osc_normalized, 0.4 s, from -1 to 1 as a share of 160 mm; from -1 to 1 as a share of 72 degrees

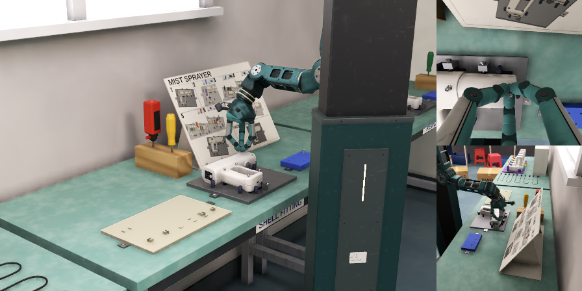R 285 255 79, 0 0 -100, 30 -95 0, 1, tips 0 -8 151, 8 5 152, -8 5 151. Base. Camera -1553 505 674, 95 -9 -30, -10 -100 0

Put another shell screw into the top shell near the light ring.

[0.000, 0.000, 0.000, 0.000, 0.000, 0.000, 0.89, 0.000, -0.030, 0.001, 0.011, 0.009, 0.000, -0.021, 0.011, 0.006, 0.000, 0.000, 0.000]
